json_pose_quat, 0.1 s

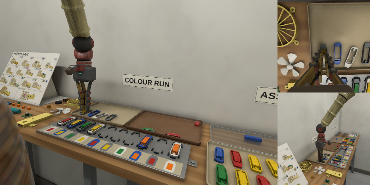R 623 232 36, 0 -1 -100, 3 -100 1, 6. Base. Camera 85 -257 267, 90 38 -22, 40 -92 4
{"arm": {"position": [0.623, 0.232, 0.036], "rotation": [0.004, 1.000, 0.014, 0.000], "gripper": 0.006}, "base": [0.000, 0.000, 0.000]}

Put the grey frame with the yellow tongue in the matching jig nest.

{"arm": {"position": [0.623, 0.232, 0.034], "rotation": [0.004, 1.000, 0.014, -0.001], "gripper": 0.031}}
